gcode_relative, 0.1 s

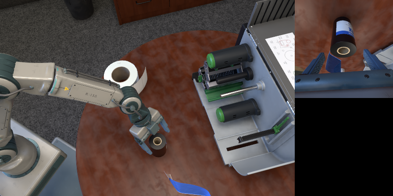R 375 -470 866, -6 -46 -88, 99 -13 0, 94. Camera 132 -652 1793, 36 29 -89, 52 -85 -7

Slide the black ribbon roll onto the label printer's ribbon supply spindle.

G91 G1 X0.4 Y-0.4 Z-7.2
